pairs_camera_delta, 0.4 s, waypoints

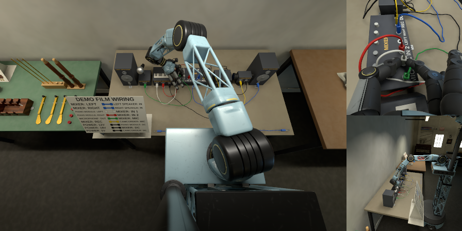R 68 -312 1215, 75 37 54, -18 91 -37, 7, tips 0 -18 175, 30 107 171, 0 12 177, -30 106 172. Base. Head 0 69. Camera 1107, 0 -36 -93

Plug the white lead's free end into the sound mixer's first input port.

position x=+0 y=+7 z=+16 rotation rx=+0.5 ry=+0.1 rz=-0.3 grip=-7 thumb thumb_x=+0 thumb_y=+28 thumb_z=-13 index index_x=+0 index_y=+0 index_z=+0 middle middle_x=+0 middle_y=-41 middle_z=-24 ring ring_x=+0 ring_y=+2 ring_z=-1 | base forward=-1 left=+0 turn_left=+0.0 | head pan=+0.0 tilt=-0.1
